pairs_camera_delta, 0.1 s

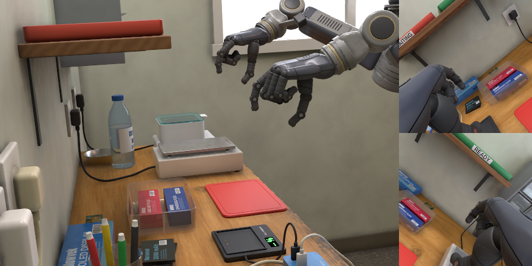R 81 -145 1209, -31 95 3, -87 -27 -42, 38, tips 16 10 122, 15 83 121, 6 43 73, -10 40 65, -21 39 59. L 142 -38 933, -36 90 25, 93 35 8, 42, tips 15 -7 123, 15 -85 121, 6 -43 75, -10 -40 66, -21 -39 60. Camera 409, -5 -97 -23

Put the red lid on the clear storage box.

R: position x=-12 y=+17 z=-7 rotation rx=-3.3 ry=-4.9 rz=+6.4 grip=-4 thumb thumb_x=+0 thumb_y=-3 thumb_z=-2 index index_x=+0 index_y=+3 index_z=+0 middle middle_x=+0 middle_y=+0 middle_z=+1 ring ring_x=+0 ring_y=+0 ring_z=+1 little little_x=+0 little_y=+0 little_z=+1 | L: position x=-18 y=-3 z=+13 rotation rx=+0.6 ry=+1.5 rz=+8.8 grip=-4 thumb thumb_x=+0 thumb_y=+1 thumb_z=-2 index index_x=+0 index_y=-2 index_z=-1 middle middle_x=+0 middle_y=+0 middle_z=-1 ring ring_x=+0 ring_y=+0 ring_z=+1 little little_x=+0 little_y=-1 little_z=+0
